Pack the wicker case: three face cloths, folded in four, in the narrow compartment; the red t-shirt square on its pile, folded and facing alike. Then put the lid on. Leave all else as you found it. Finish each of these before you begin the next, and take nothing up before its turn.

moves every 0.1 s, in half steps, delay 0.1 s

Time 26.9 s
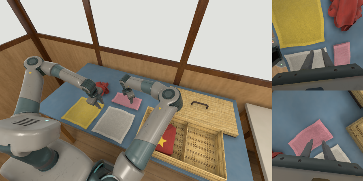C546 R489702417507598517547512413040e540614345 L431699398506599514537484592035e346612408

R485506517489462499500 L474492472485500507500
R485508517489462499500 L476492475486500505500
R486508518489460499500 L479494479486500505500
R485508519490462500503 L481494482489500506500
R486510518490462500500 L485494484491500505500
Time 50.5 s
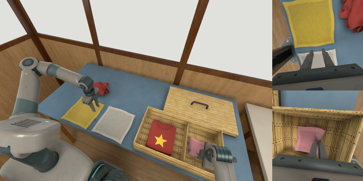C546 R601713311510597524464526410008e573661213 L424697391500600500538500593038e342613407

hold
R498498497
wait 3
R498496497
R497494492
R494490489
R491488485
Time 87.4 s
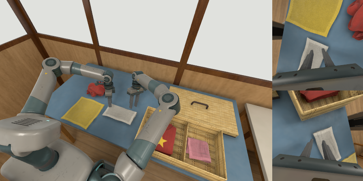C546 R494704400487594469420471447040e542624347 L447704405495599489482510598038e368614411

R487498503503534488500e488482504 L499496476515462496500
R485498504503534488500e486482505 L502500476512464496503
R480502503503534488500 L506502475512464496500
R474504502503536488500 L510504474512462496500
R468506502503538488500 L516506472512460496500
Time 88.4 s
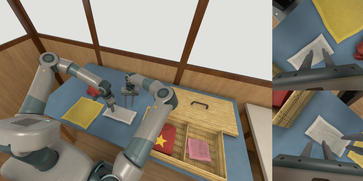C546 R483706402491597478401490498040e535616350 L452706394503600507430497572041e376603406

R457512503503538490500 L528512471507462492500
R457512503503536490500 L528512474507464492500
R458512502504532492500 L525512473505466494500
R460510500502530493503 L525512476505470494500
R467508500502526493500 L520510480505474494500
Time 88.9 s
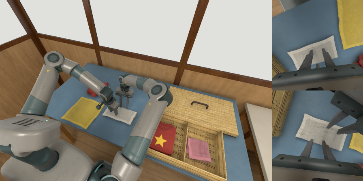C546 R475709403493598482403497522040e529614352 L458709389505599513415498552041e383602405

R473508501502522496500 L518508484504478495500
R482506499502516496500 L513504487502484496500
R486504498502510499500 L510502490502490496500
R492500499
hold
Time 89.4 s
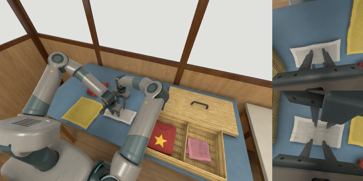C546 R470711404493598484407500537043e525612354 L461711386506599516408500538041e389601403

hold
hold
R500502497 L499504498
R500508497 L499510498
R500518497 L500518497
R500524497e492510509 L502524499
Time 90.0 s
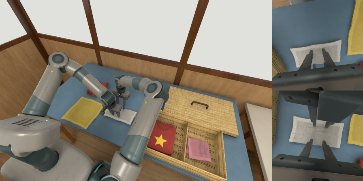C546 R469712404493598484407500537043e525613354 L461712386507598516407500538041e390602404

R500528497e493516510 L502528499
R500526497 L500528497
R499522498 L502522496
R499518498 L502516496
R499510498502500499497 L500510497
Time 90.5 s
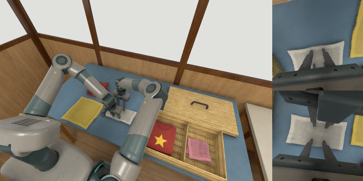C546 R469717403493598484407500537043e524615355 L462717386507598516407500538041e392606405

Le507504500
hold
hold
hold
hold
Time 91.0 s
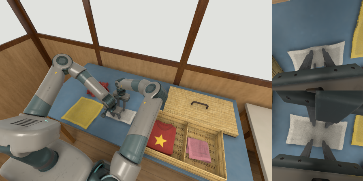C546 R469718404494599485407500537040e524615356 L462718386507598517407500538041e393605404

R500504497498500501503
hold
hold
R500506497500500500497
hold
hold
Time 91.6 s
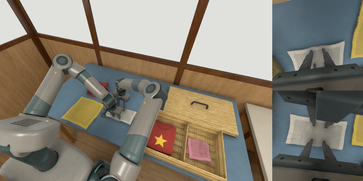C546 R469718404493599484407500538040e524615356 L462718386507598517407500538041e393605404

hold
R500504497500500500497 L499506498498500501496
hold
hold
hold
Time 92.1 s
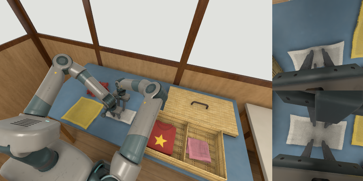C546 R469718404493599485407500538037e524615356 L462718386507598516407500538037e393605405

R500504497500500500495 L499506498500498500495
hold
hold
hold
R500504497497500500496 L499506498501500502495
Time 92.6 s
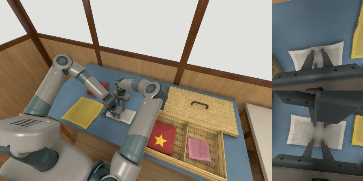C546 R469718404493599485407500538033e524615355 L462718385507598516407500537032e393606405

hold
hold
hold
hold
R500506497500500500495 L497506500500502500496
hold
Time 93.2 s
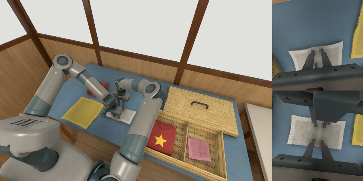C546 R469718404494598484407500538029e524616356 L462718385507598517407500537028e393605404

hold
hold
R500504497500498500495 L497506500500500500495
hold
hold
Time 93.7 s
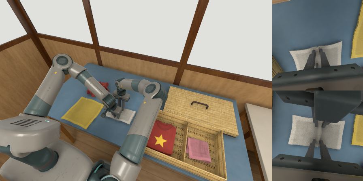C546 R469718403494599484407500538020e524615356 L462718385507598516407501538020e393606405

R499506498500500500500
R499506498500500500496 L499506498501500502496
hold
hold
hold
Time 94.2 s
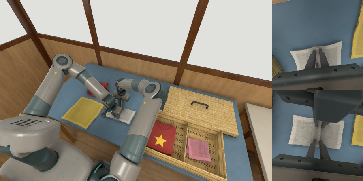C546 R469718404494599484407500537018e524615356 L462718385507598517407500538017e393605404

R500504497500500500491 L497506500498500501492
R500504497500500500491 L497506500498500501492
R502506499500500500494 L497506500498500501494
R502506499500500500494 L499506498500500500494
R502506499500500500495 L499506498500500500494
